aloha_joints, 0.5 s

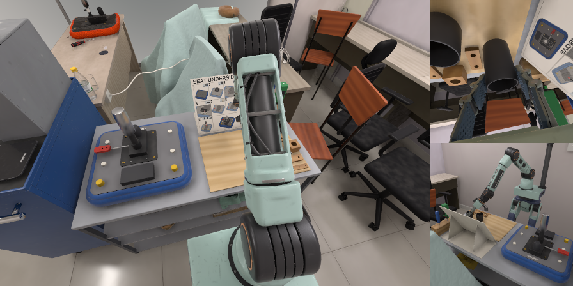R joints 6 52 -10 97 -69 29 125, 578 -294 116, 17 -62 -77, 97 26 0, 56. Torso joints 390. Base. Camera -6 118 770, 61 -14 -78, -23 -97 0
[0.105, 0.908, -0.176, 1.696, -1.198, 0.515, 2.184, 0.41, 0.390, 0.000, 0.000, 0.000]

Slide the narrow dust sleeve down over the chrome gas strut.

[0.116, 0.869, -0.160, 1.704, -1.168, 0.537, 2.135, 0.35, 0.390, 0.000, 0.000, 0.000]
